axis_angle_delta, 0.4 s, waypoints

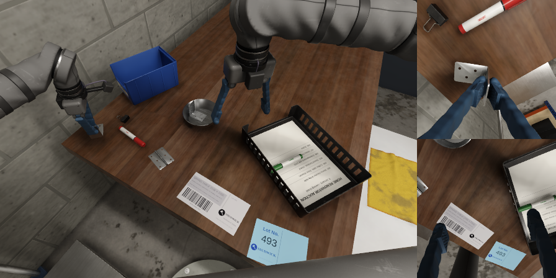R 472 -136 1004, 0 0 -100, 14 -99 0, 124. L 590 327 855, -1 9 -100, -99 -15 0, 1. Camera 93 -8 1418, 59 -7 -80, -11 -99 0

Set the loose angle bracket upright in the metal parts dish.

right position: 0.0 0.0 0.0
left position: 2.9 -16.8 3.6; rotation: 0.01 -0.02 -1.00 22.4; gripper: 0.0
